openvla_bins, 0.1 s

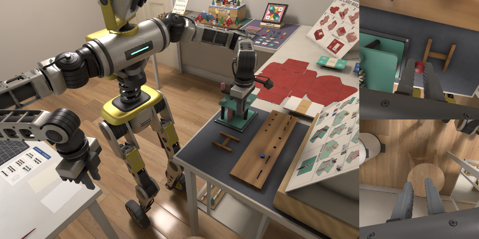R -241 171 634, 8 76 65, 26 -65 72, 20. L 239 -37 890, 8 76 64, -62 55 -56, 15. Base. Camera 715, -8 -76 -65

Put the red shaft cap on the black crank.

128 128 128 128 128 128 46 128 111 137 128 128 128 0 128 128 128
